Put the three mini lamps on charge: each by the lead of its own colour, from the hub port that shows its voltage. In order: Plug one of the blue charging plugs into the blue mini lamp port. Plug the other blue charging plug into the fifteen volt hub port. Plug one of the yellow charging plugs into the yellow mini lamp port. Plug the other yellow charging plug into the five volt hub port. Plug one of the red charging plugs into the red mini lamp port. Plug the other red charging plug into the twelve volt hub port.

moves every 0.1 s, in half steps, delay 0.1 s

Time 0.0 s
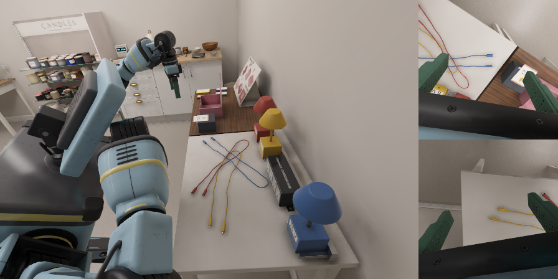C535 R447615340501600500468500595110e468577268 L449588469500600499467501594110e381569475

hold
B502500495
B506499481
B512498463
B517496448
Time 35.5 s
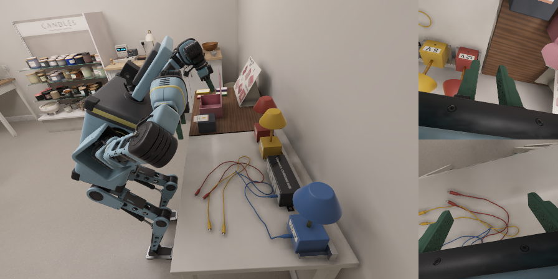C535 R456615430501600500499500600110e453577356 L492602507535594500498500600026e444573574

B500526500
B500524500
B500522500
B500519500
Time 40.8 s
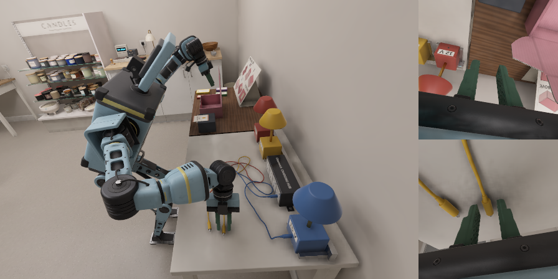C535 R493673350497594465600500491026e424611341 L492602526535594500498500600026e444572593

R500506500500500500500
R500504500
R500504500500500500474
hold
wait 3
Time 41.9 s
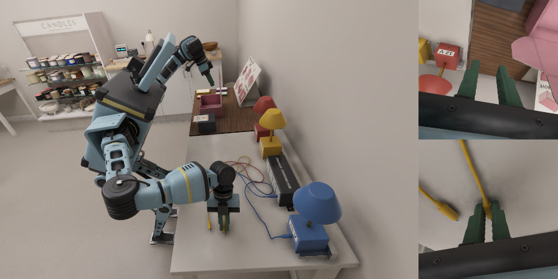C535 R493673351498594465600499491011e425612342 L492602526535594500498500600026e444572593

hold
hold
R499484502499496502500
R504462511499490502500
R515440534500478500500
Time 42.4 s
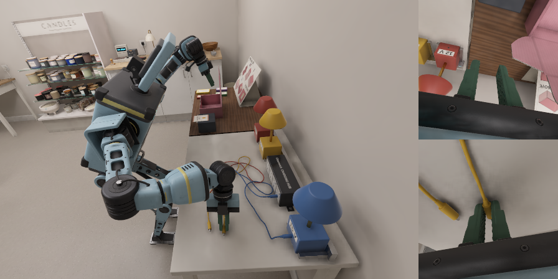C535 R493671351498593465600500494011e425611341 L492602526535594500498500600026e444572593

R522434557500468500500
R529444574500464500500e530476516 Le498500499
R534458582500464500500e539478521
R535468590500464500500e546478529
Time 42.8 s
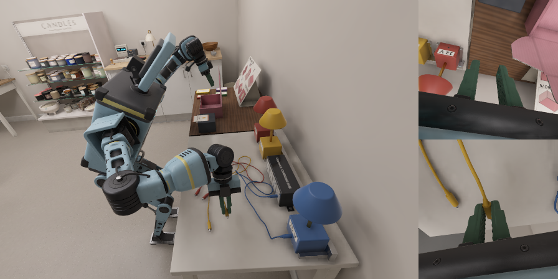C535 R498659364506593465599500517011e431606345 L492602526535594500498500600026e443572593

R534476591500464500500
R536484592500464500500
R538488593500462500500
R536492592500462500500
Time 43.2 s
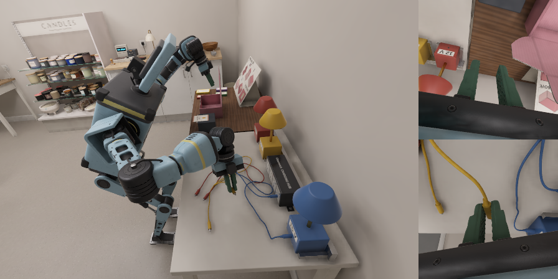C535 R506654383515593467590500543011e441603352 L492602526535594500498500600026e443572593

R537494590502464501500
R539496591503464499500
R538498593501464498500e546488548
R536500592500464500500
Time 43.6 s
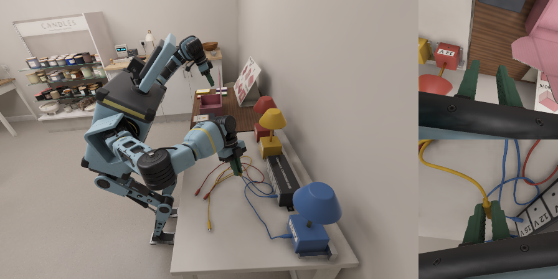C535 R514653403524593473575500566011e452602362 L492602526535594501498500600026e443572593

R538500593500462500500
R539504591501462498500
R540502592501464498500
R539506590501464498500
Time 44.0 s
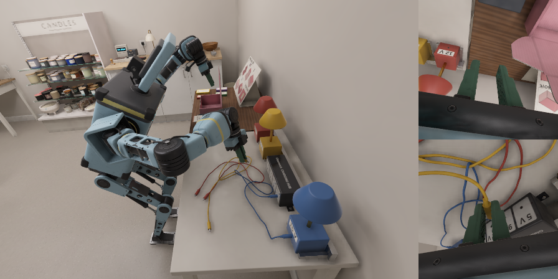C535 R522653422531593480554500584011e461601374 L492602526535594501498500600026e443572593

R539508590501464498500
R538506582501466498500
R534506574500470500500
R524506556500476500500
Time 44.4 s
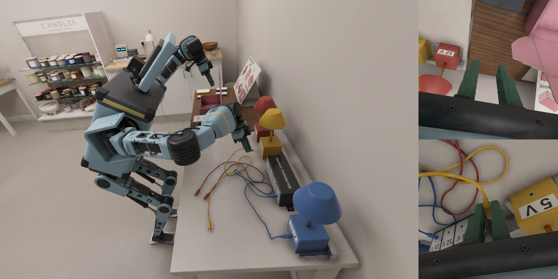C535 R531654441535593488531500595011e468603386 L492602526535594501498500600026e443572593

R516504536501484498500
R509500518501492498500
hold
hold
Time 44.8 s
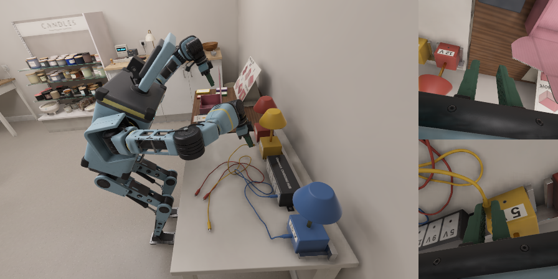C535 R534655448537593492521500598011e469603390 L492602526535594501498500600026e443572593

hold
hold
hold
hold
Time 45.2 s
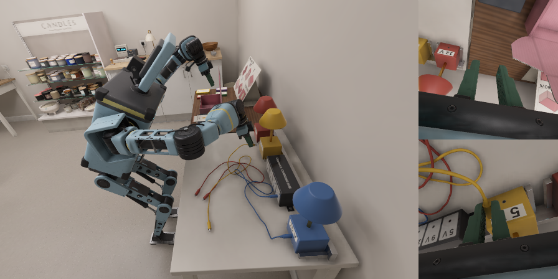C535 R534655447537593492521500598011e469603390 L492602526535594500498500600026e443572593

hold
hold
hold
hold
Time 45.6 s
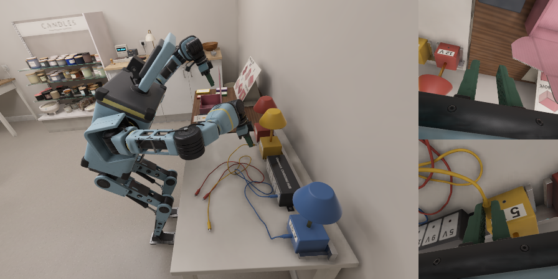C535 R534655447537593492522500598011e469603390 L492602526535594500498500600026e443572593

hold
R501512503500494500500
R504524506500488500500
R508538511500480500500
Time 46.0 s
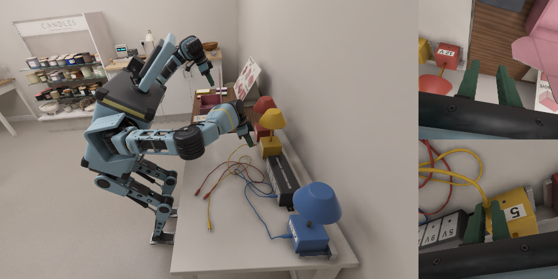C535 R534656448537593493519500598011e469605390 L492602526535594500498500600026e443572593

R511544514500474500500
R516542514500476500500
R519536511500482500500
R518524509500490500500
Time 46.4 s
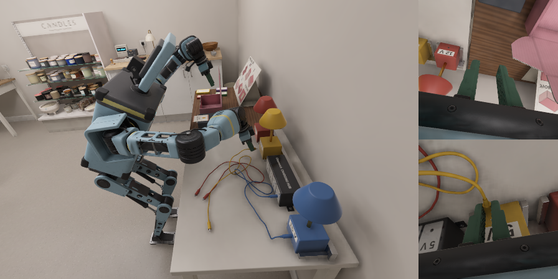C535 R537665450537593499502500600011e470610391 L492602526535594500498500600026e443572593

R515514505
R510504502
hold
hold
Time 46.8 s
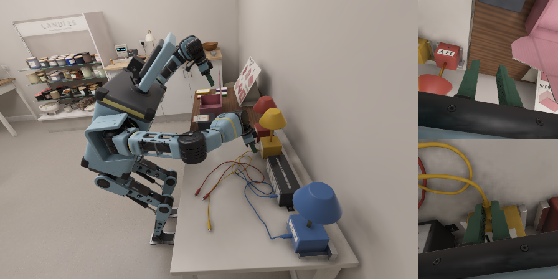C535 R540668451537593500499500600011e471611393 L492602526535594500498500600026e443572593

hold
hold
R503498499
R505498498
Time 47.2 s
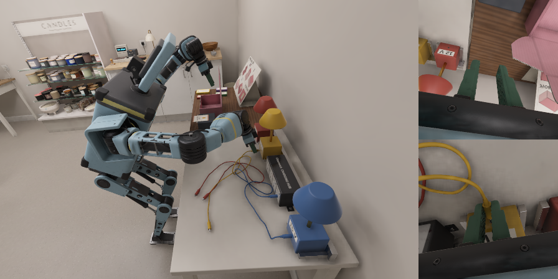C535 R540668451537593500499500600011e471611393 L492602526535594500498500600026e443572593

R509500500
R509500500
R509500500
R512500499
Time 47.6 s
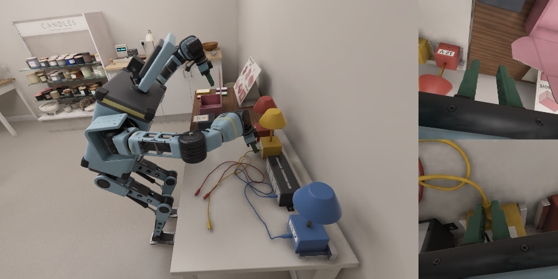C535 R541667451537593500499500600011e471611394 L492602526535594500498500600026e443572593

R513500500
R516502499
R518502500
R518502500
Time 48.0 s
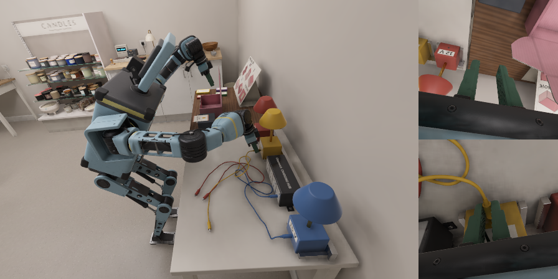C535 R542667451536593500499500600011e472611395 L492602526536593500498500600026e443572593

R518502500
R516502499
hold
hold
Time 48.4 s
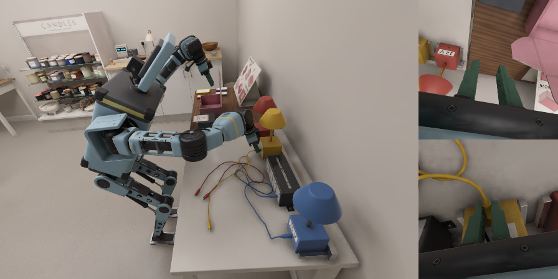C535 R543667451536593500499500600011e472611396 L491602526536593500498500600026e443572593

hold
hold
R509502500
R503502499
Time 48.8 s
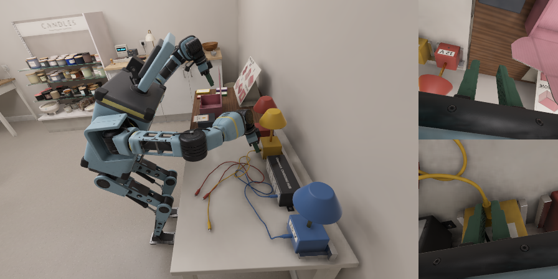C535 R543667451536593500499500600011e472611396 L492602526536593500498500600026e443572593

R498502499
R496502500
Re499492497
hold
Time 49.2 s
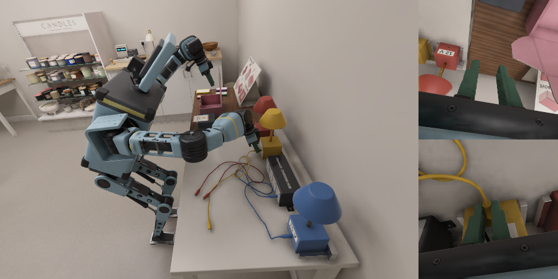C535 R543667451538593500499500600011e472611395 L492602526535594500498500600026e443572593

hold
hold
R500500500500500500500
hold
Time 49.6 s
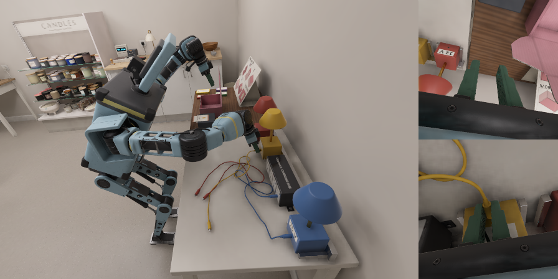C535 R543667451538593500499500600011e471610395 L492602526535594500498500600026e443572593

hold
hold
hold
R498500499500500500515
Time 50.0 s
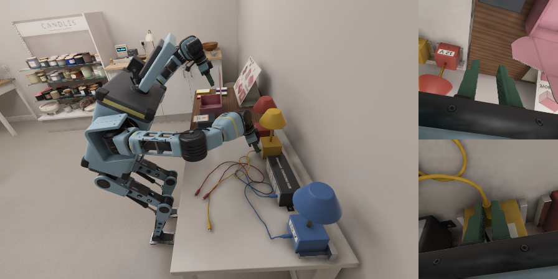C535 R543667451538592500499500600011e471610395 L492602526535594500498500600026e443572593

hold
hold
hold
hold
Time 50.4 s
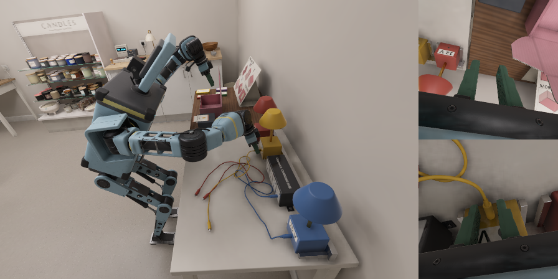C535 R543667451538592500499500600026e471610395 L492602526535594500498500600026e443572593

hold
hold
hold
hold
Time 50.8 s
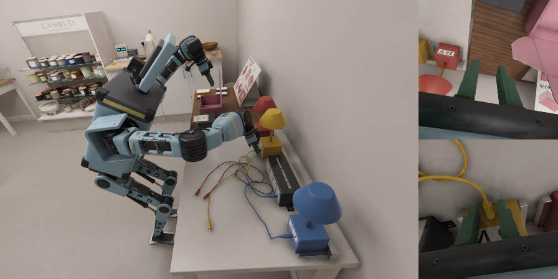C535 R543667451538592500499500600026e471610395 L492602526535594500498500600026e443572593

hold
hold
hold
hold
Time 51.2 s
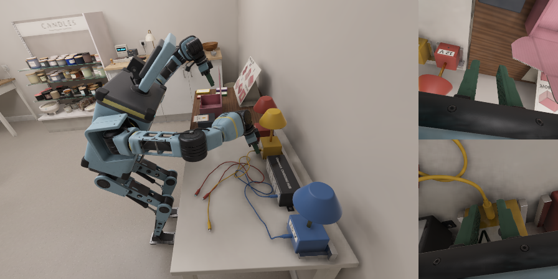C535 R543667451538592500499500600026e471610395 L492602526535594500498500600026e443572593

hold
hold
hold
hold
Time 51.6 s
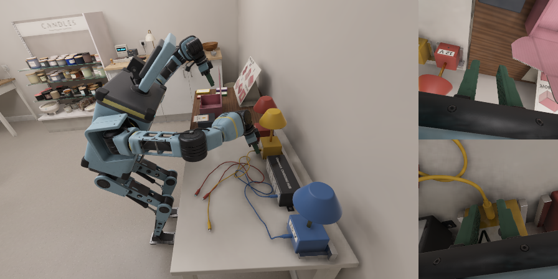C535 R543667451538592500499500600026e471610395 L492602526535594500498500600026e443572593

hold
hold
hold
hold
